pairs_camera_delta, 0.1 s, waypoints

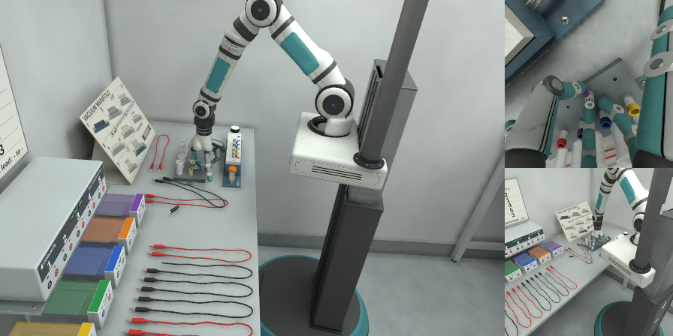R -196 -8 1489, -9 84 53, -100 -7 -6, 26, tips 0 -21 147, 109 -36 133, 12 17 147, -12 17 146, -110 -36 132. Base. Camera 843, 9 -84 -53

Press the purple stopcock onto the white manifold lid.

position x=+0 y=+0 z=+0 rotation rx=+0.0 ry=+0.0 rz=+0.1 grip=-1 index index_x=+4 index_y=-1 index_z=-4 middle middle_x=+0 middle_y=+0 middle_z=+0 ring ring_x=+0 ring_y=+0 ring_z=-1 little little_x=-3 little_y=-1 little_z=-3 | base forward=+0 left=+0 turn_left=+0.0
